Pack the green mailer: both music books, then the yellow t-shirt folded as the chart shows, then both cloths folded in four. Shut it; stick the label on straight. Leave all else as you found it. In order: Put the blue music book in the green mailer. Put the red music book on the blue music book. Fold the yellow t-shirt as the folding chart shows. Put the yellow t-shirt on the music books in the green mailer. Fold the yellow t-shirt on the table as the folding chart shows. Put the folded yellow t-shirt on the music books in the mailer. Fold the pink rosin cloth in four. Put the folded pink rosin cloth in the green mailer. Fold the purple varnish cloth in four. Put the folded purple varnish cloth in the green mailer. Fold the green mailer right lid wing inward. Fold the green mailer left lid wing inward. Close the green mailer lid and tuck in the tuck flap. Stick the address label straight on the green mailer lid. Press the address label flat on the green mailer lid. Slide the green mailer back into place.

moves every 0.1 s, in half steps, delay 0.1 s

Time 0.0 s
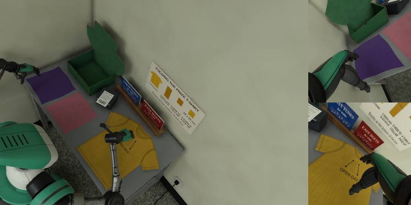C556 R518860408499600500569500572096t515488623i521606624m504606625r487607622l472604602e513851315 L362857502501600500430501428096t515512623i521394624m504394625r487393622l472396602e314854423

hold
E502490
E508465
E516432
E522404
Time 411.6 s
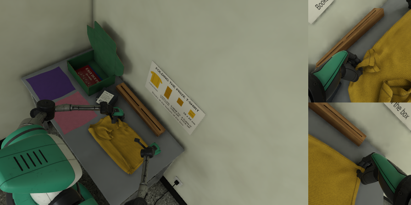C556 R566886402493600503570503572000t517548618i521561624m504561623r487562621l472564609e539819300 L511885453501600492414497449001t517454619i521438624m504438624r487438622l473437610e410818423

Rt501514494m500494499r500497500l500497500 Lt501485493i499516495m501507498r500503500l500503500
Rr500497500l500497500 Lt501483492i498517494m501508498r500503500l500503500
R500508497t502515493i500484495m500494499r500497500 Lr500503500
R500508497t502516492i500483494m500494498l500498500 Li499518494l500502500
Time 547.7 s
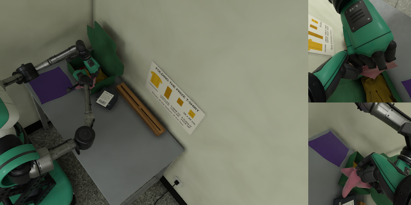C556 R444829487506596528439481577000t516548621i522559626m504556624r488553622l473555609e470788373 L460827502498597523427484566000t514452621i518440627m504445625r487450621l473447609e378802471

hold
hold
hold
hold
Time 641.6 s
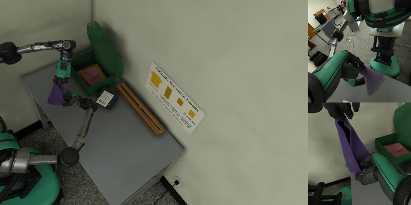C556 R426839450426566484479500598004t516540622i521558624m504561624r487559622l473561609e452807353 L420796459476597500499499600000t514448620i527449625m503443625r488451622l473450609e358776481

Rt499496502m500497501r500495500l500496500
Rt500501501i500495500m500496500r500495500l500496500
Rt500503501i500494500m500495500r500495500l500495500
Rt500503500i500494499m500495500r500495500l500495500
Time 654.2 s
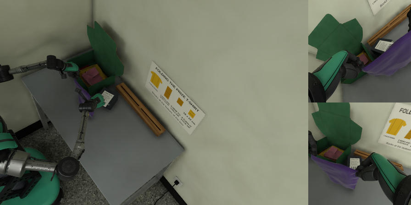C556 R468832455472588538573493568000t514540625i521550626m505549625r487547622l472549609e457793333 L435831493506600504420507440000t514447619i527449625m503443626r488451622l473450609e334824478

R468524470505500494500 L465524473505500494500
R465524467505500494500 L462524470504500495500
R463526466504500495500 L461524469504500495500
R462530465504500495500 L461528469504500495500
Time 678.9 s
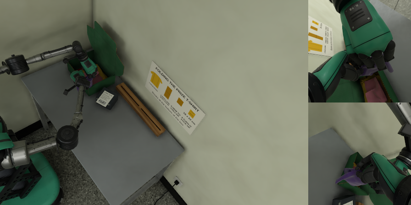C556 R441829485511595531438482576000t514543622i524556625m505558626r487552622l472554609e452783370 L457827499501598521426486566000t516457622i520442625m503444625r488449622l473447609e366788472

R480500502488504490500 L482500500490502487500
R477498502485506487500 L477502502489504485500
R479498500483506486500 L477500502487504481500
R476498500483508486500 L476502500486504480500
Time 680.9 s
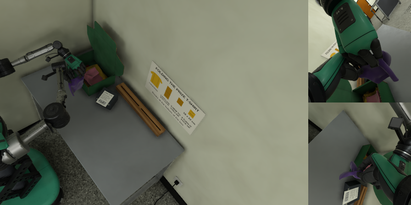C556 R427830484542590492451530582000t511542623i517556625m504558626r487551622l472553609e438766388 L443828499542590492437536569000t516457622i520442626m503444625r488449622l473447609e340813483

R500500500 B510502500
B517503500
B523503500
B527504500
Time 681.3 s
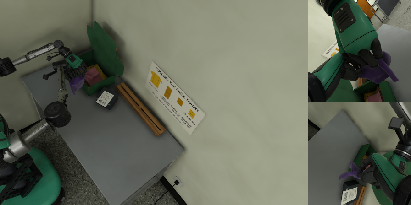C556 R430830487542590492451530582000t511542623i517556625m504558626r487551622l472553609e442766393 L446828502542590492437536569000t516457622i520442626m503444625r488449622l473447609e344813488

B531505500
B535506500
B537506500
B538506500
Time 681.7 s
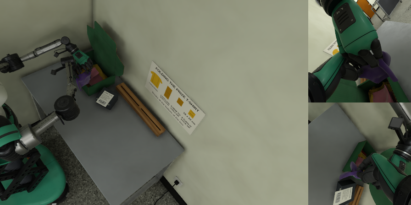C556 R439830498542590492451530582000t511542623i517556625m504558626r487551622l472553609e451766404 L455828513542590492437535569000t516457622i520442626m503444625r488449622l473447609e353813499

B537506500
B536506500
B534505499
B531504500
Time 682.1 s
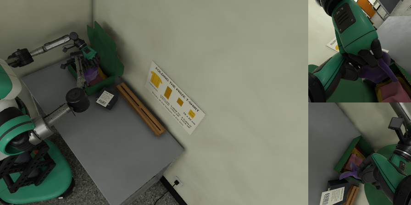C556 R449830510542590492451530582000t511542623i517556625m504558626r487551622l472553609e461766416 L465828525542590492437536569000t516457622i520442626m503444625r488449622l473447609e363813510

B526504500
B520504500
B515503500
B509501500
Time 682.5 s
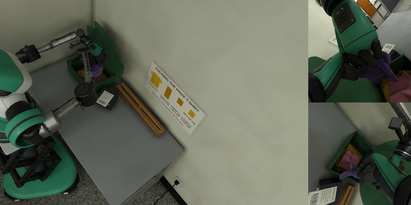C556 R456830518542590492451530582000t511542623i517556625m504558626r487551622l472553609e467766423 L472829533542590492437536569000t516457622i520442626m503444625r488449622l473447609e368813517

hold
hold
hold
hold
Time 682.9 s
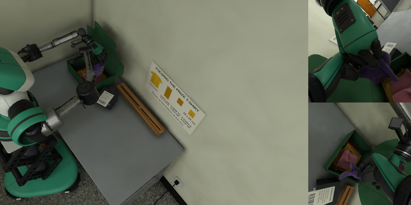C556 R457830519542590492451530582000t511542623i517556625m504558626r487551622l472553609e467766423 L473828534542590492437535570000t516457622i520442626m503444625r488449622l473447609e369813518

hold
hold
hold
hold
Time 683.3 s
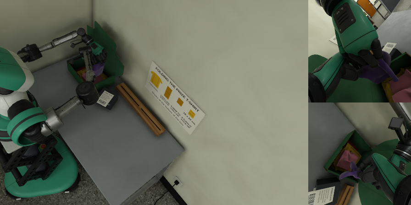C556 R457830519542590492451530582000t511542623i517556625m504558626r487551622l472553609e467766423 L473828534542590492437536569000t516457622i520442626m503444625r488449622l473447609e369813518

hold
R500500500
R499506502 L499506502
R499512502 L499512502
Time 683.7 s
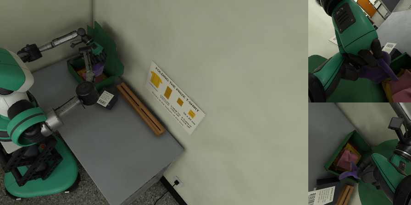C556 R457830519542590492451530582000t511542623i517556625m504558626r487551622l472553609e467767423 L472828534542590492437536569000t516457622i520442626m503444625r488449622l473447609e369813518

R497520500 L499520502
R497524500 L497524500
R496528502 L496528502
R497528503 L496528505
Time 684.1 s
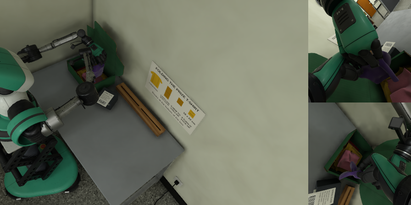C556 R457835519542590492451530582000t511542623i517556625m504558626r487551622l472553609e467769424 L472833534542590492437536569000t516457622i520442626m503444625r488449622l473447609e368815517

R497528503 L497528503
R497524503 L497526503
R499520502 L497520500
R499514502 L497514500
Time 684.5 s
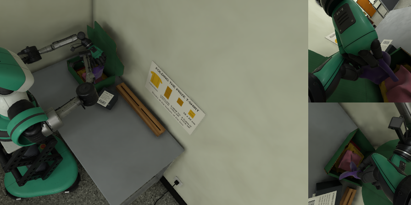C556 R456840520542590492451530582000t511542623i517556625m504558626r487551622l472553609e467772425 L472838535542590492437536569000t516457622i520442626m503444625r488449622l473447609e368816516

hold
L500502500
L500500500
hold
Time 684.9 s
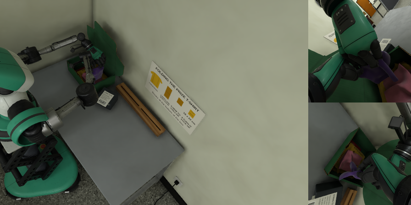C556 R456842520542590492451530582000t511542623i517556625m504558626r487551622l472553609e467772425 L471840535542590492437536569000t516457622i520442626m503444625r488449622l473447609e368817516

hold
hold
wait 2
R504504493 L505504494
R509510487 L510508488
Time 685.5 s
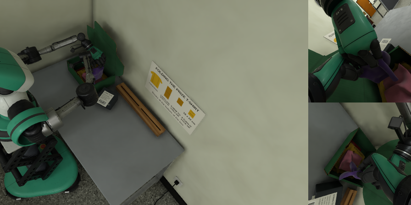C556 R456842520542590492451530582000t511542623i517556625m504558626r487551622l472553609e467772425 L471840535542590492437536569000t516457622i520442626m503444625r488449622l473447609e368817516

R514516483 L513514485
R513518485e509498489 L513518485
R508524491 L508526488
R501528496 L501528496
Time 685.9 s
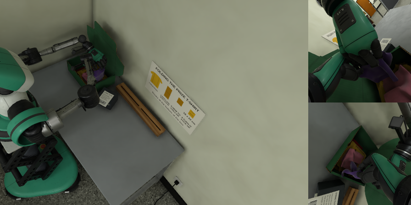C556 R458845517542590492451530582000t511542623i517556625m504558626r487551622l472553609e469773423 L474843532542590492437536569000t516457622i520442626m503444625r488449622l473447609e369818514

R492522506 L492522509
R484510518 L484512518
R478504526 L478506526
R473504529 L474504528
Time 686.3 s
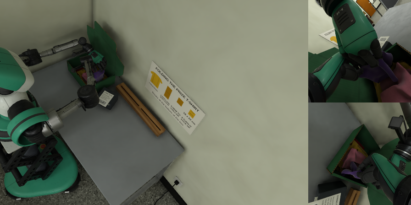C556 R456849520542590492451530582000t511542623i517556625m504558626r487551622l472553609e466776426 L471847535542590492437536569000t516457622i520442626m503444625r488449622l473447609e368819514

R473504529 L474504528
R477506527e477526520 L475506529
R478506526503500500500e483534514 L477506527
R479508524504498501500e484536513 L479506524
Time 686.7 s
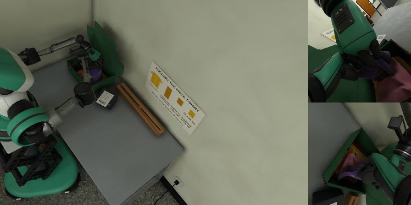C556 R451851526542591492451530582000t511542623i517556625m504558626r487551622l472553609e461781431 L466849541542590492437536569000t516457622i520442626m503444625r488449622l473447609e366819516

R481508523504498501500e484532513 L482508521
R483512520503498503500e484532510 L482510521502500501500
R482514518503498503500e484530510 L480514520
R484510518506498502500e486524507 L483512520502500501500
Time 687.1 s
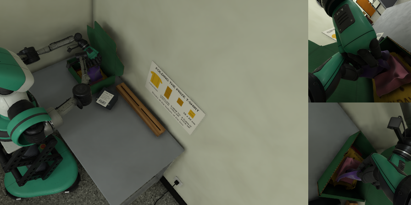C556 R447852530540591494450527582000t511542623i517556625m504558626r487551622l472553609e458787433 L463851545542590492437535570000t516457622i520442626m503444625r488449622l473447609e365818517

R486510514506498502500e490520505 L486512514502500501500
R491508511e492516503 L492506509
L496504505
L499500502
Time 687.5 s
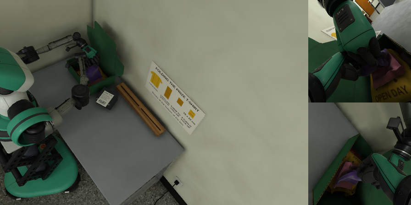C556 R445855533539592497449524582000t511542623i517556625m504558626r487551622l472553609e456791434 L460853547541591493437534570000t516457622i520442626m503444625r488449622l473447609e364818517

hold
hold
hold
R495504503502500501500 L496504505
R489508509503498503500 L492508509502500501500
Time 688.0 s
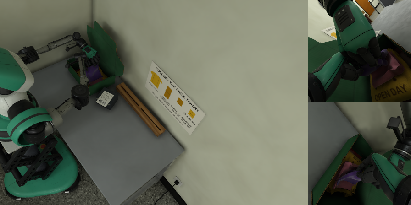C556 R445855533539592497449524582000t511542623i517556625m504558626r487551622l472553609e456791434 L460853548541591493437534570000t516457622i520442626m503444625r488449622l473447609e364818517

R487514515505498504500 L487514515
R486516517505498504500 L484518518502498501500
R483520517506498502500 L484520518500498503500
R483522517506498502500 L483522517502498504500
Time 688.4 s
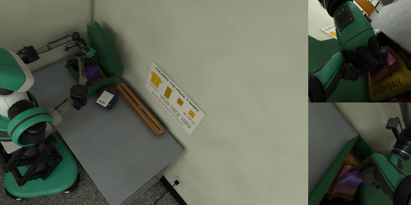C556 R442858536537593500447521582000t511542623i517556625m504558626r487551622l472553609e452794436 L457856551541591494436533570000t516457622i520442625m503444625r488449622l473447609e364817517

R486528517507498504500 L484526515505500504500
R487530515508498506500 L484530515505500504500
R487530515506496505500 L487530515505498504500
R490530512507496504500 L488528514505498504500
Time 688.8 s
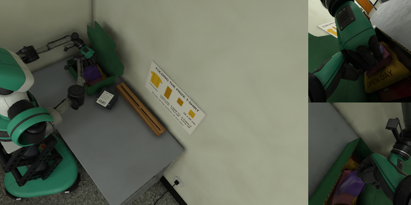C556 R439864540533594505445515582000t511542623i517556625m504558626r487551622l472553609e448798437 L454862554538592496435530570000t516457622i520442625m503444625r488449622l473447609e364817517

R489526509506498502500 L491524511505498504500
R495520506504500501500 L494520508505500504500
R496510505 L497512503503500503500
R499504502502500501500
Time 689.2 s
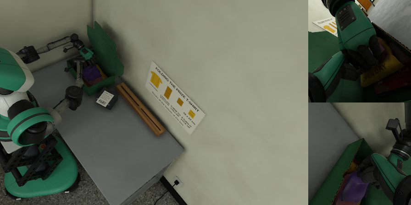C556 R437869542532594509444511582000t511542623i517556625m504558626r487551622l472553609e445801438 L452867557536593499434526570000t516457622i520442625m503444625r488449622l473447609e365817517

hold
hold
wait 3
Rt507526487i503483493m500490495 Lt503476488i500518493m501508497l500499500
Rt506514494i503489496m500494497r500503500l500503500 Lt501488495i500510496m501503498r500496500l500496500
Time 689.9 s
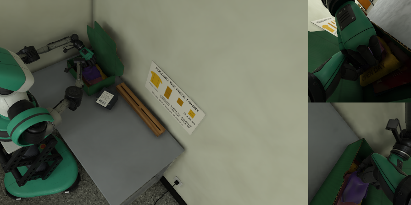C556 R437869542531595509444511582000t511542623i517556625m504558626r487551622l472553609e445801438 L452867557536593499434526570000t516457622i520442625m503444625r488449622l473447609e365817517

R500498500t504497500i502500499m500500499r500508500l501506500 L500498500502500501500t500504501i500501499m501498500r500492500l499492500
R499498502502498501500t502493501i501502500l501506500 Lt499508502i500499500m500497500
Rt502487501i501508500m500507500r501508500l500510500 L499498502502498504500t499513502i500494500m500494500r500492500l499491500
R499498502t501491502i501506501m500504501r500503500l500505500 L499498502503498505500t499510501i500496500m500497500r500497500l501496500
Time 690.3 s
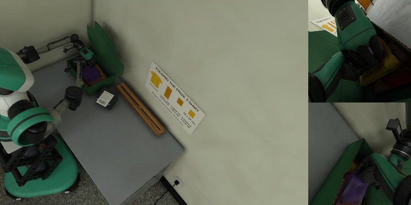C556 R437869542531595510443510582005t515538623i521557625m504558625r487558622l473558609e445801438 L452867557535594500433525570006t515462624i521442625m504441625r488441622l472440609e365817517

R497496503505498504500t500492501i500506501m500506501r500506500l500507500 L497496503508498506500t500507500i500495500m500495500r500495500l501495500
R493494505508498506500t500498500i500503500m500503500r500504500 L493494505511496509500t500502500i500498500m500498500r500497500
R492494506510496506500t500498500i500502500m500503500r500504500l500504500 L491492508512494513500t500502500i500497500m500497500r500496500l500497500
R489492509512496508500t500500499m500501500 L492490509514494514500m500498500l500498500
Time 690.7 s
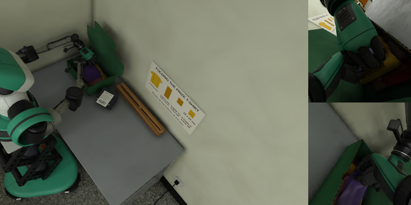C556 R436868543528595513442505581020t515529624i521564626m504564625r487564622l473566609e447802437 L451866558529596506430516570020t515471624i521436625m504436625r488436622l473434609e362817518

R494488508509496508500t500499500i500501500m500501500r500502500 L494486508512496513500l500498500e489486509
R496484505508496506500t500499500i500502500m500502500l500501500 L496482505508498509500t500501500i500499500m500499500r500499500e491486511
R497478503507496504500 L497478503505498507500e494488508
R499476502506498505500t500498500i500502500m500502500r500502500l500502500 L499474502505498504500t500502500i500498500m500498500r500498500l500498500
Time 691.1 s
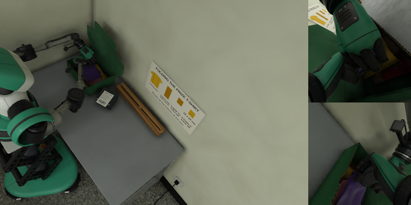C556 R434865545523595521439497580023t515528624i521566626m504566625r487566622l473568609e449803435 L450863560521597514427506569023t515472624i521435625m504434625r488434622l473432609e360815520

R500466500 L503466500505498504500
R501462496t500497500i500502500m500502500r500502500l500503500 L504462495505500504500t500503500i500497500m500497500r500497500l500497500
R505456491r500502500 L509456492503500505500
R508452488499500502500t500498500i500502500m500502500r500502500l500502500e528474489 L512452489t500503500i500497500m500497500r500497500l500497500
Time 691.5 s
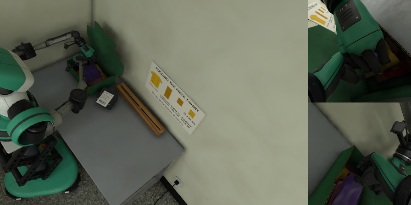C556 R434857544521595523439495579028t515525624i521568626m504568625r487569622l473571609e453800434 L450855559517597518427500568029t515475624i521432625m504431625r488431622l473429609e360813521

R510454482497502503500t500498500i500502500m500502500r500502500l500502500e530474486 L509454492502498501500
R511460478498504506500t500498500i500502500m500502500r500502500l500502500e533478483 L503458497500494500500t500503500i500497500m500497500r500497500l500497500
R515468470498510506500t500497500i500503500m500503500r500503500l500503500 L497462500498488499500
R517472462498516506500 L494466500496484499500t500503500i500497500m500497500r500497500l500497500
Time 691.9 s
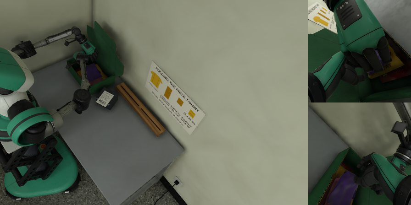C556 R436849541519596521441494580031t515524624i521570626m504570625r487571622l473573609e460795430 L451847558516597518425500566034t515477624i521429625m504429625r488428622l473426609e359811522

R520474452498524509500t500496500i500504500m500504500r500503500l500503500 L492468501493480496500t500503500
R523472446498528512500t500498500i500502500m500502500 L489468501491474495500t500503500i500497500m500497500r500498500l500497500
R525474443498532512500t500496500i500504500m500503500r500504500l500504500 L486470501490470497500t500503500i500497500m500497500r500497500l500497500
R525476440498534512500t500498500i500502500r500502500l500502500 L485470503490468497500t501503500
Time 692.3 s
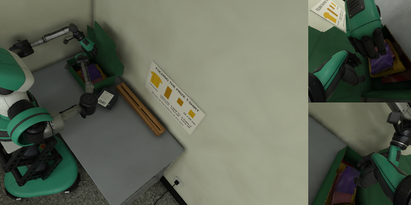C556 R441844531516597517456492590038t515520624i521574626m504574625r487574622l473576609e471792420 L449841558515598516415505553040t514480624i521426625m504426625r488426622l473423609e353811523

R525478443498536512500t500496500i500504500m500504500r500504500l500504500 L485472503491468498500t501504500i500497500m500497500r500496500l500497500
R492502512500494497500 L500500500500500500500
R482512537 Lt500502500
hold
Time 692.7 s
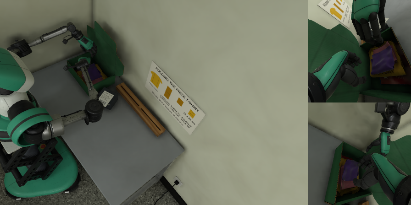C556 R442842526515598516464491593046t514517624i521578626m504578625r487578622l473580609e472792418 L449839558515598515412506547047t515484624i521423625m504422625r487422622l473420609e353811523

R502500501 L499500502
hold
hold
hold
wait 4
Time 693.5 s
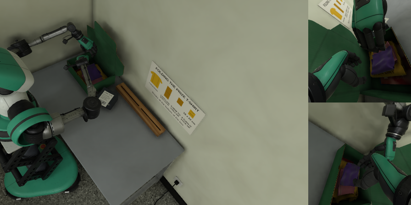C556 R442842527516598516463491592047t514516624i521578626m504578625r487578622l473580609e472792418 L449839558515598515412506548048t515484624i521422625m504422625r487421622l473420609e353811523

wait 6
L500498500e525534477
Le540548466
Le541544464
Le537532469
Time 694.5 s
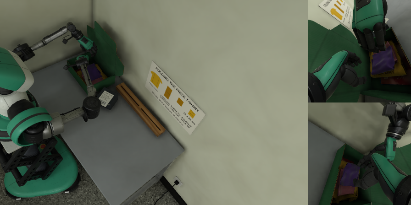C556 R442843527516598516463491592047t514516624i521578626m504578625r487578622l473580609e472792418 L449839558515598515412507547048t515485624i521422625m504422625r487421622l473420609e359818518

Le540528468
L500500497e540522468
Le527514478
hold
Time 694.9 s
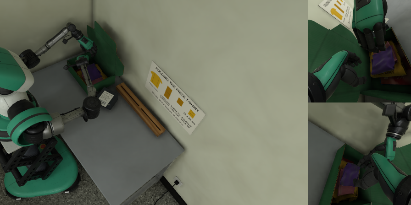C556 R442842527516598516463491592047t514516624i521578626m504578625r487578622l473580609e472791418 L449839558515598515412507548048t515485624i521422625m504422625r487421622l473420609e366823512

hold
hold
R507492495500506503500t501497500i500502500m500502500r500502500l500502500 L500496500497496500500t500503500i500496500m500497500r500497500l500496500
R513484488500510506500t501491500i500508500m500508500r500508500l500508500 L502494501494494500500i500497500l500497500
R520478483499516507500t500486500i500513500m500513500r500513500l500512499 L502490501493490499500t500508500i500492500m500492500r500493500l500495500
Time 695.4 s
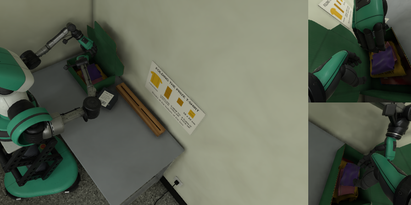C556 R443842527515598515465491593049t515515624i521579626m504579625r487580622l473582609e473791417 L449839558515598514411507546051t515486624i521420625m504421625r487420622l473417609e366823512

R523474480498520509500t500486500i500514500m500514500r500514500l500512497 L502486501491488498500t500502500i500498500m500498500r500498500l500499500
R527470478498524512500 L500484503490486497500
R531466476498526512500 L502484504487486497500t500495500i500503500m500503500r500503500l500502500
R535462475498528512500 L502484504487484497500t500495500i500505500m500505500r500505500l500504500
